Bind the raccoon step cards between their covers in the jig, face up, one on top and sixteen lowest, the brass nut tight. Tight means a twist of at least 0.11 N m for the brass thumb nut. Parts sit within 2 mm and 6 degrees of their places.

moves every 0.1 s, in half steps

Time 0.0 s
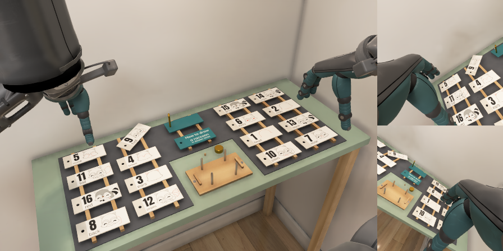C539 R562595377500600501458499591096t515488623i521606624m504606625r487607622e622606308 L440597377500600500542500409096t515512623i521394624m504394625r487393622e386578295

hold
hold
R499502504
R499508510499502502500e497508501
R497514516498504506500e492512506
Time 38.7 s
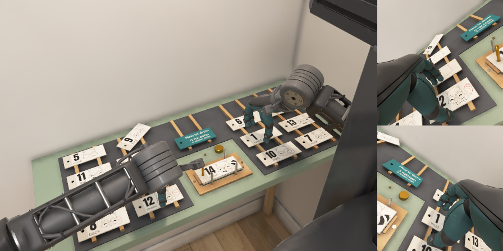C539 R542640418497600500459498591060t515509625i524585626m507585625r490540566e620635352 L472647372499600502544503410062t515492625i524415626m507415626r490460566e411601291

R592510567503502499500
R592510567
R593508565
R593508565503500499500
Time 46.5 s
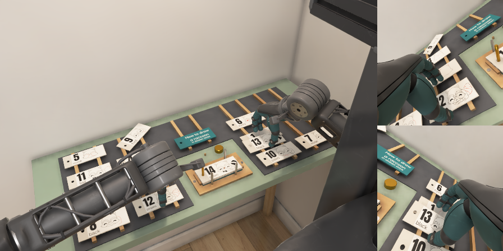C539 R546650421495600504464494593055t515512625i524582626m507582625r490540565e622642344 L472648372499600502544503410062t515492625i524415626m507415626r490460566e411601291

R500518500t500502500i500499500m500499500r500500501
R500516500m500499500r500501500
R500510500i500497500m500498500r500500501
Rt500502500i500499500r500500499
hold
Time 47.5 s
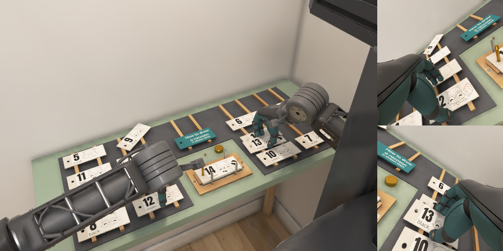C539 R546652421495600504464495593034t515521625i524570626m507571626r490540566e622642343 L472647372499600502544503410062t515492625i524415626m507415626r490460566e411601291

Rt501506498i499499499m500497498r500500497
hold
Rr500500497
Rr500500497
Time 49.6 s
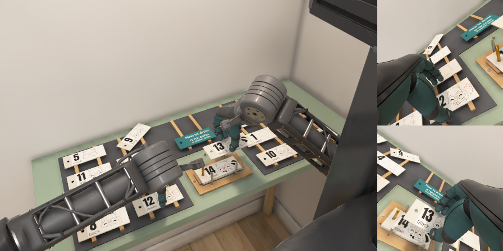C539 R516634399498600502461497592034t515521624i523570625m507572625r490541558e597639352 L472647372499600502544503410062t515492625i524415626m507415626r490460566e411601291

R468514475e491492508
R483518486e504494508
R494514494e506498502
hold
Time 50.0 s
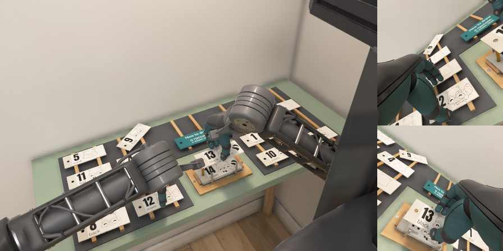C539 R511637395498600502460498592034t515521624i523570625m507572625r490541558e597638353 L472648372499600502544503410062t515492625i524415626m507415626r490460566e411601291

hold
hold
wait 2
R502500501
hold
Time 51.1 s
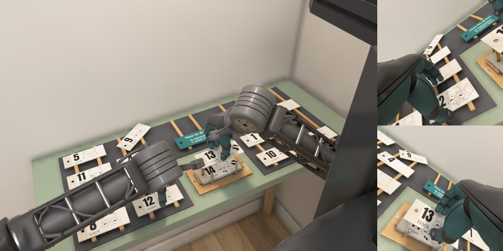C539 R511637395498600502460497592034t515521624i523570625m507572625r490541558e597638353 L472647372499600502544503410062t515492625i524415626m507415626r490460566e411601291

R500516500504498501500
R500510500
R500508500
R499508502
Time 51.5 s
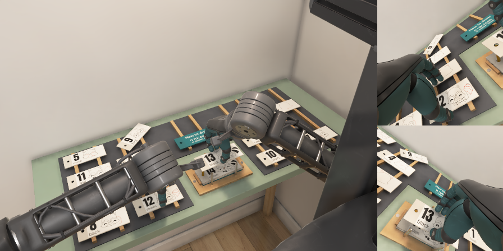C539 R511640396497600504459496591034t515521624i523570625m507572625r490541558e599639352 L472647372499600502544503410062t515492625i524415626m507415626r490460566e411601291

R500506500
hold
R500500500
hold
R500502500 L500502500
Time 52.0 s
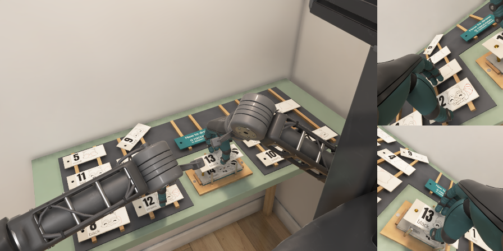C539 R511641396497600504460496591034t515521624i523570625m507572625r490541558e599639352 L472647372499600502544503410062t515492625i524415626m507415626r490460566e411601291

R500510500 L500518500
R500520500 L500536500
R500534500 L501542498
R500544500 L501534498
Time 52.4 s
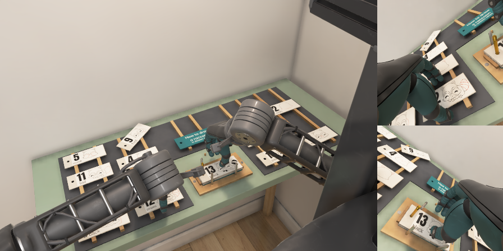C539 R511646396497600504460496591028t516526623i523570625m507568624r490541558e600641350 L472654372499600502544503410062t515492625i524415626m507415626r490460566e411603291

R500542500t500503500i500498500m500498500r500501500 L500518500
R501532498t499500501m500500501r500499509
R500516500i501500500r500499508
R500506500i501500500r500499507 L500500500
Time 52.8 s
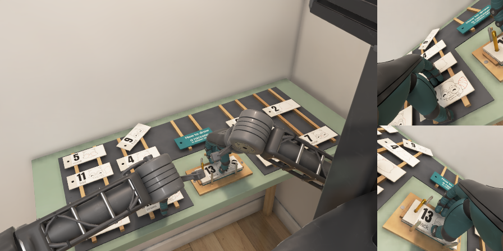C539 R511651396497600504460495591026t515527623i523568625m507568625r490540564e602642348 L472655372499600502544503410062t515492625i524415626m507415626r490460566e412604290

Rt500501500m500499500r500500501
Rt500505500i500498500m500497500r500500497
Rr500500497
R500500500i499497500r500500497
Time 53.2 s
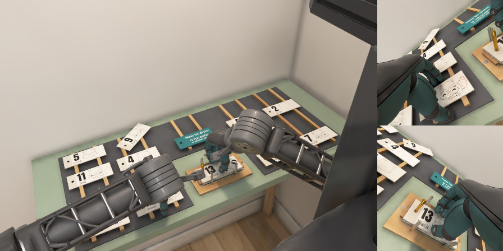C539 R511651396497600503460496591022t515528624i524567625m507566625r490540563e602642348 L472655372499600502544503410062t515492625i524415626m507415626r490460566e412604290

Rt500505499i499497500m500498500r500500497
hold
Rr500500497
Rr500501498
Rt500493501i501504500m500504500r500500503 Li500502500m500503500
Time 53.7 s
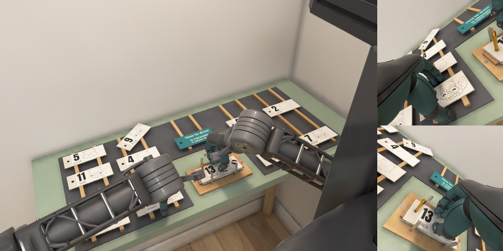C539 R511651396497600504460496591016t515533623i523564625m507564625r490541559e602642348 L472655372499600502544503410062t515492625i524415626m507415626r490460566e412604290

R500498500t500481502i501516501m500516501r500499506 Lt500490500i500511500m500512500
R500496500t500477501i501520500m500520500r500499506 Li500511500m500512500
R500488500t500477500i500515500 Lt500490500i500506500m500506500
R500474500t500487500m500507500 Lt500501499
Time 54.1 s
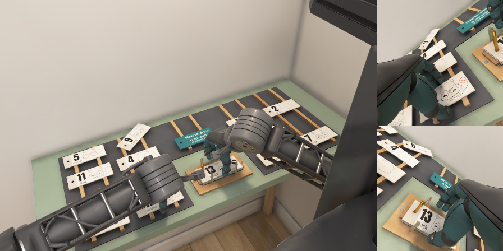C539 R511649396497600504460496591060t515508624i524584625m507584625r490540565e602642348 L472655372499600502544503410047t515486625i524423626m507424626r490460566e412604290

R506458502t500497500 Lt500500499m500501499r500500499
R515446505t500502500
R540452513 Lt500497500i499502500m500502500r500500498
R569468522 L500502500m500502500
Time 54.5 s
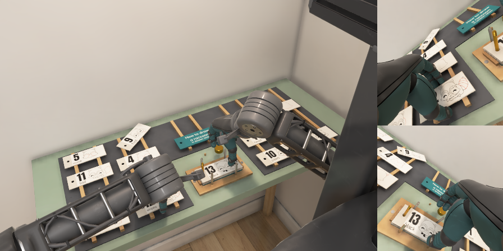C539 R514640397497600504460495591061t515508624i524584625m507585625r490540566e602640351 L472655372499600502544503410048t515487624i524424626m507424625r490460565e412604290

R592490529498500499500
R600502529
R600510529498500499500 L502490501
R600516529 L502476501
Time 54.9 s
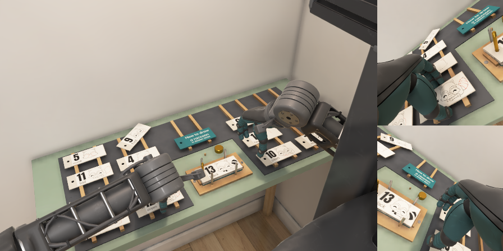C539 R533640402497600503459496591061t515508624i524584625m507585625r490540566e617640349 L472655372499600502544503410047t515487625i523424626m507424626r490460564e412604290

R595520530498500499500 L509458505
R592524529 L521448513
R571526520 L540442525
R546528512 L558442535
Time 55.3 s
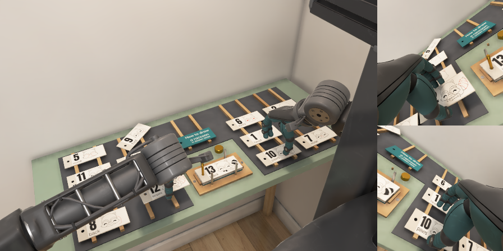C539 R552645408497600502459497591061t515508624i524584625m507585625r490540566e632638342 L478644375499600502543503410047t515487625i523424626m507424626r490460564e413603296

R521520507 L576454545500502500500e549494585
R507510504 L586468552e564496591
L594484555500502500500e575504588
L598494556500502500500e581506582
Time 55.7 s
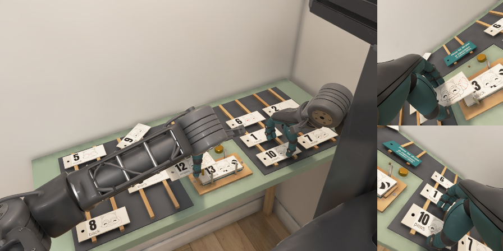C539 R554647409498600502459497591061t515508624i524584625m507585625r490540566e635638341 L495638386499600502542502409047t515487625i523424626m507424626r490460564e426603314

L591502552e578504571
L582506547e574500559
L560514536e557504539
L537518522e534508519
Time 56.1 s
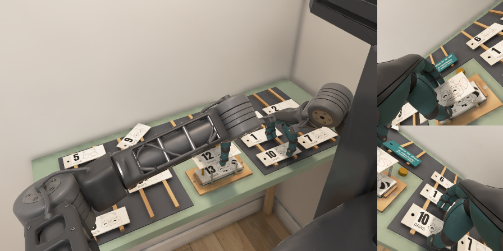C539 R554647409498600502459497591061t515508624i524584625m507585625r490540566e635638341 L510640395499600502542502409047t515487625i523424626m507424626r490460564e440603326

L514518509
L504510501
hold
hold
L500502500503504499500
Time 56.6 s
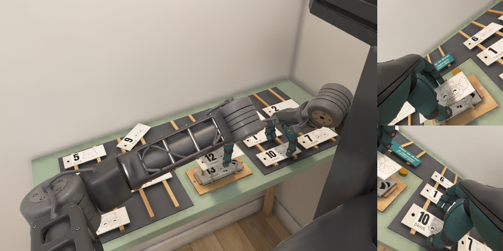C539 R554647409498600502459497591061t515508624i524584625m507585625r490540566e635638341 L511642395499600502542502409047t515487625i523424626m507424626r490460564e442604327

L499506502503506499500
L499510502
L499510502
L500506500
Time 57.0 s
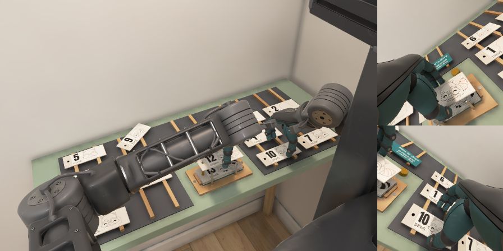C539 R554647409498600502459497591061t515508624i524584625m507585625r490540566e635638341 L511643395500600503540503408047t515487625i523424626m507424626r490460564e442605326

hold
hold
hold
L500496500
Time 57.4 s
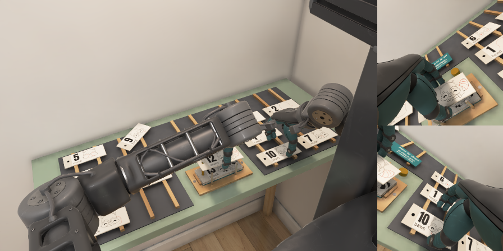C539 R554647409498600502459497591061t515508624i524584625m507585625r490540566e635638341 L511643395500600503540503408047t515487625i523424626m507424626r490460564e442605326

L500490500
L499490502
L497492501
hold
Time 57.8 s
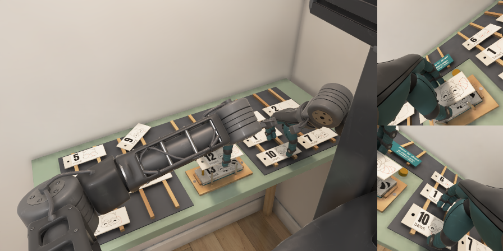C539 R554647409498600502459497591061t515508624i524584625m507585625r490540566e635638341 L511642396500600503540503408047t515487625i523424626m507424626r490460564e441605326

hold
hold
L500504500
L500508500501498498500
L500510500
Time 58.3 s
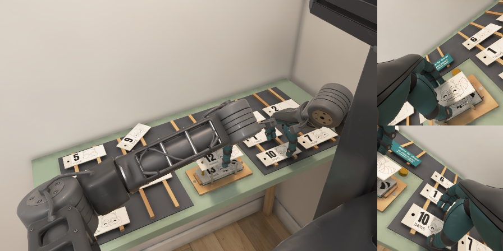C539 R554647409498600502459497591061t515508624i524584625m507585625r490540566e635638341 L511643395500600504540503409047t515487625i523424626m507424626r490460564e441605326

L500508500
hold
hold
hold
L500508500
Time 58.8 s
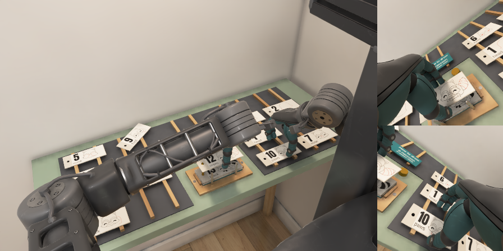C539 R554647409498600502459497591061t515508624i524584625m507585625r490540566e635638341 L511643395500600504540503409047t515487625i523424626m507424626r490460564e441606325

L500520500
L500534500
L501542498
L501540498
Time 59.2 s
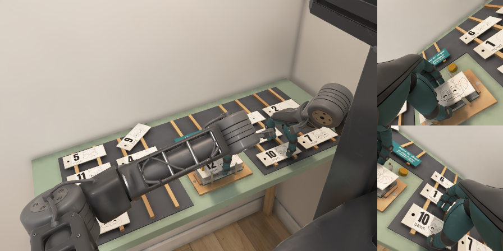C539 R554647409498600502459497591061t515508624i524584625m507585625r490540566e635638341 L511650395500600504540503409047t515487625i523424626m507424626r490460564e442608324

L500530500
L500516500
hold
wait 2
L500500500t500499500m500501500
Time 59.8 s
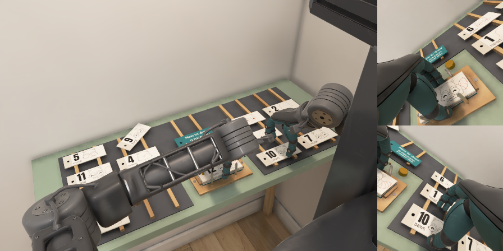C539 R554647409498600502459497591061t515508624i524584625m507585625r490540566e635638341 L511653395500600504541503409047t515487625i523424626m507424626r490460564e442610324

L500494500t500501500i500501500m500501500e499490504
L500480500t500502500i500498500m500498500
L499462502t500504500i500495500m500495500
L491446501t500507500i500490500m500490500r500500501
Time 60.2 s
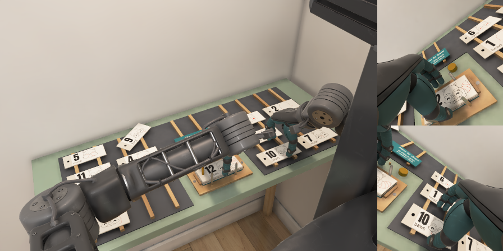C539 R554647409498600502459497591061t515508624i524584625m507585625r490540566e635638341 L511648395500600504540503409054t515490625i523421626m507421626r490460564e441608324

L477438501t500504500i500492500m500492500
L444450499t500501500r500500502
L412470500499498502500t500498500i500499500e438478464
L389490499e426480448
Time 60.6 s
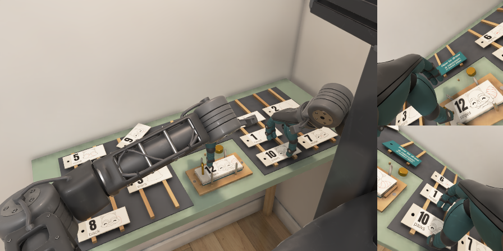C539 R554647409498600502459497591061t515508624i524584625m507585625r490540566e635638341 L498639395500600504541504409062t515492625i523415626m507415626r490460566e434603321

L383498499e427484439
L383506499e431490432
L384508497e439490433
L383510499e446488433
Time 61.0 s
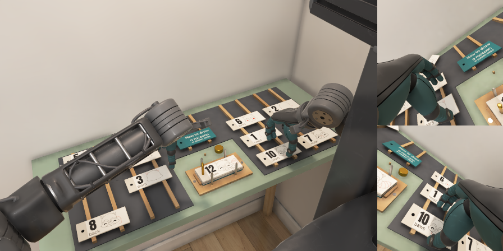C539 R554647409498600502459497591061t515508624i524584625m507585625r490540566e635638341 L474640395500600504541504409061t515491625i523415626m507415626r490460566e420601308

L383510499e451484434
L382508501498498499500
L383508499
L383508499
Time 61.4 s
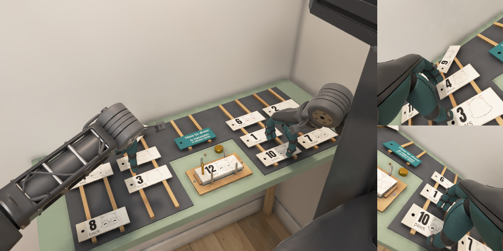C539 R554647409498600502459497591061t515508624i524584625m507585625r490540566e635638341 L450642395500600503542503409061t515491625i523415626m507415626r490460566e411598295

L381510498
L385510500
L393514500e483486461
L419520498
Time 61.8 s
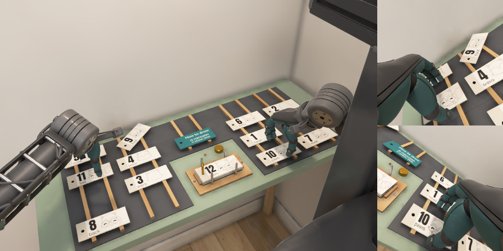C539 R554647409498600502459497591061t515508624i524584625m507585625r490540566e635638341 L430644395500600503542502409061t515491625i523415626m507415626r490460566e407595285

L450524499
L479520500499500502500
L494508500
hold
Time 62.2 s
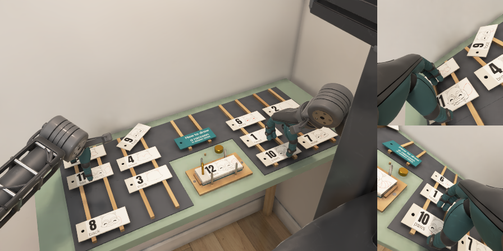C539 R554647409498600502459497591061t515508624i524584625m507585625r490540566e635638341 L423648395499600502542503409061t515491625i523415626m507415626r490460566e406595283

hold
L500518500
L500536500
L503542499
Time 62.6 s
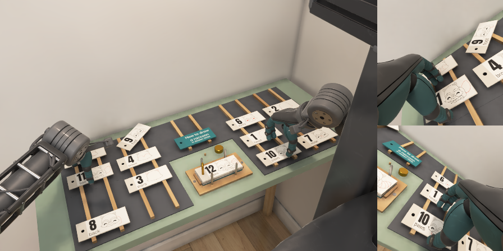C539 R554647409498600502459497591061t515508624i524584625m507585625r490540566e635638341 L423652395499600502542503409061t515491625i523415626m507415626r490460566e407597284

L503532499
L500518500
hold
hold
hold
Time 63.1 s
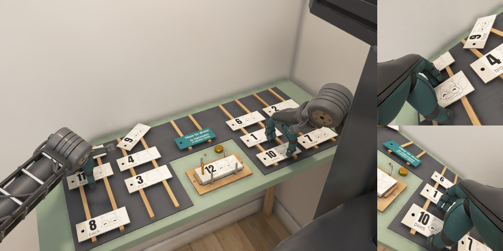C539 R554647409498600502459497591061t515508624i524584625m507585625r490540566e635638341 L423655395499600503542503409061t515491625i523415626m507415626r490460566e407598284

Lt500489500i500510500m500512500
hold
L500502500t500489499i500510499m500507499
Lt500501499i500502499
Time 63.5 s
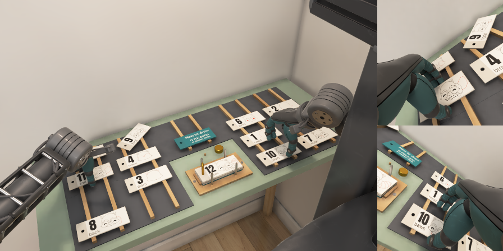C539 R554647409498600502459497591061t515508624i524584625m507585625r490540566e635638341 L423655395499600503542503409047t515485625i524423626m507423626r490460566e407598284

Lt500499499m499502499r500500499
L500500500
Lr500500498
Lm500502500
L500490500
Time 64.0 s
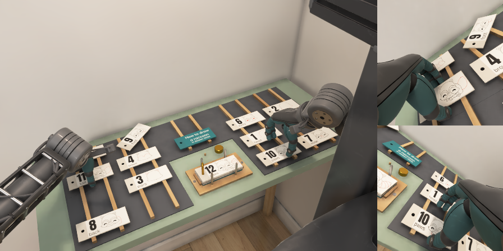C539 R554647409498600502459497591061t515508624i524584625m507585625r490540566e635638341 L423656395499600503542503409048t515486624i523423625m506423625r490460564e407598284

L502476501
L512462502
L533454502
L561456500
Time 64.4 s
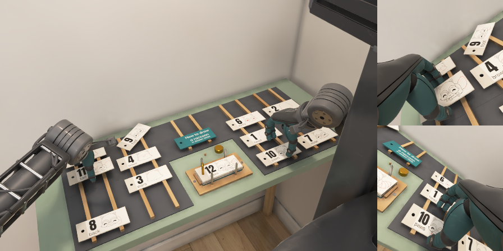C539 R554647409498600502459497591061t515508624i524584625m507585625r490540566e635638341 L426649395499600503542503409048t515486624i523423625m506424625r490460564e407597284

L588468500e509496530
L604476501e515500540
L613480502e520506548
L615482500e527512555
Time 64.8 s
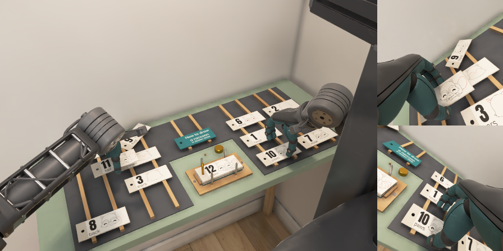C539 R554647409498600502459497591061t515508624i524584625m507585625r490540566e635638341 L446643395499600503542503409048t515486624i523423625m506424625r490460564e410597292

L615480500e530510558
L617480501e537512562
L615482500e541510563
L617486501500502500500e549512566
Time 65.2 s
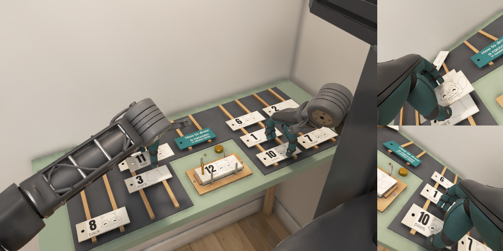C539 R554647409498600502459497591061t515508624i524584625m507585625r490540566e635638341 L470639395499600503542503409048t515486624i523423625m506424625r490460564e417599304

L615490500e554510567
Re505496504 L617494501e563510568
L617498501e568508565
L613502502
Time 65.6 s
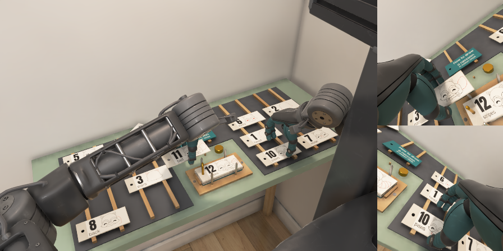C539 R554647409498600502459497591061t515508624i524584625m507585625r490540566e635637341 L493638395499600503541503409048t515486624i523423625m506424625r490460564e429601318

L604504501
L582512500
L554518500
L525520500
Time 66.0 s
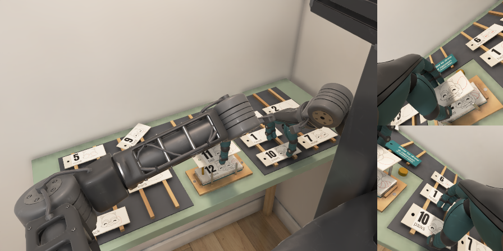C539 R554647409498600502459497591061t515508624i524584625m507585625r490540566e636637341 L510640395499600503541503409048t515486624i523423625m506424625r490460564e442604326

hold
hold
L500500500
hold
L500502500500502500500
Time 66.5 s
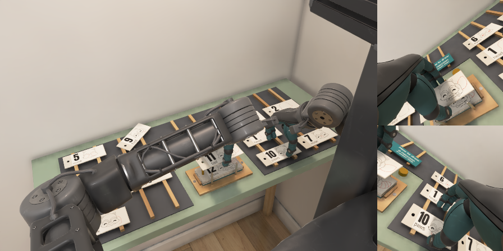C539 R554647409498600502459497591061t515508624i524584625m507585625r490540566e636637341 L511642395499600503541503409048t515486624i523423625m506424625r490460564e442605326

L499504502499504504500
L499508502498504506500
L502510501
L500508500
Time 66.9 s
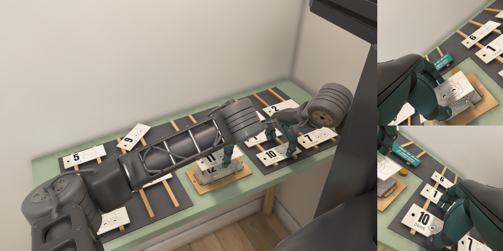C539 R554647409498600502459497591061t515508624i524584625m507585625r490540566e636637341 L511643395497600502539503408048t515486624i523423625m506424625r490460564e443605327

L500506500
hold
L500500500
hold
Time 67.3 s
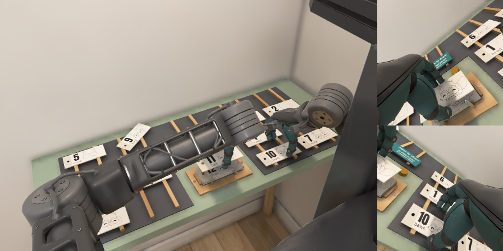C539 R554647409498600502459497591061t515508624i524584625m507585625r490540566e636637341 L512644395497600502539503408048t515486624i523423625m506424625r490460564e443605326

R500510500 L500504500
R500528500 L500512500e499498502
R502540501 L500524500498498499500
R501540498 L500534500
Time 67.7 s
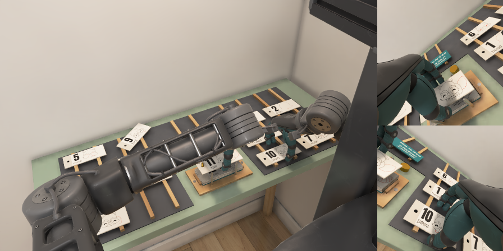C539 R554651409498600502459497591061t515508624i524584625m507585625r490540566e636639339 L511646395497600501540503408048t515486624i523423625m506424625r490460564e443605327

R500526500 L502538501
R500512500 L500534500
L500522500
R500500500 L500510500
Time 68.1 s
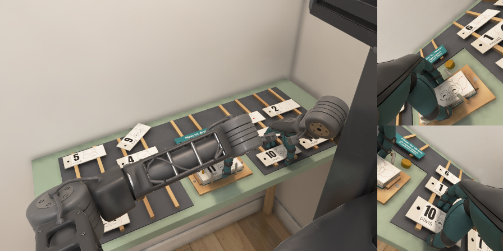C539 R554655409498600502459497591061t515508624i524584625m507585625r490540566e637639338 L512653395497600501540502408048t515486624i523423625m506424625r490460564e443608326

hold
hold
Rt500512500i500488500m500488500 Lt500499500m500501500
L500496500t500501500i500501500m500501500
Rt500501500i500499500m500499500 L500480500t500502500i500498500m500498500
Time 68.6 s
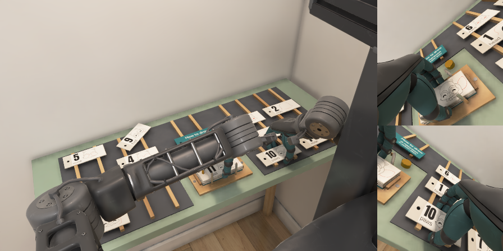C539 R554655409498600502459497591046t515515625i524576625m507577626r490540566e637639338 L512653395497600501540502408048t515487624i523423625m506424626r490460564e443608326

Rt500501500i500502500m500501499r500500499 L497462501t500504500i500495500m500495500
L491446508t500504500
Rt500503500i500498500r500501498 L479442514500496500500t500502500i500496500m500495500r500500501e490472505
L454454532500486500500r500500502e486468504
